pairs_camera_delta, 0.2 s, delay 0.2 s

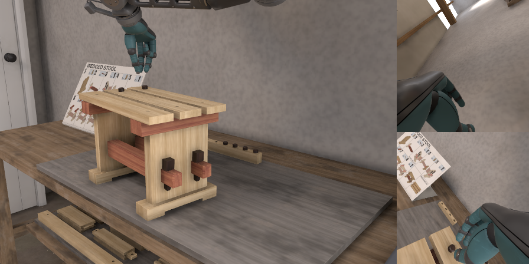R -158 -174 1024, 5 96 27, 34 -27 90, 13, tips 15 33 124, 24 61 125, 6 62 125, -10 42 61. L 84 -886 1071, 70 -19 69, -63 29 72, 22, tips 16 -21 124, 15 -72 125, 7 -43 74, -10 -40 66. Base. Camera 422, 0 -96 -27

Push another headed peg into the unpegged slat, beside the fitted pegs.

R: position x=+88 y=+2 z=+53 rotation rx=-0.6 ry=+8.3 rz=+2.0 grip=+16 thumb thumb_x=-1 thumb_y=-8 thumb_z=+0 index index_x=+0 index_y=+8 index_z=+0 middle middle_x=+0 middle_y=+6 middle_z=+0 ring ring_x=+0 ring_y=-1 ring_z=+5 | L: position x=+0 y=+0 z=+0
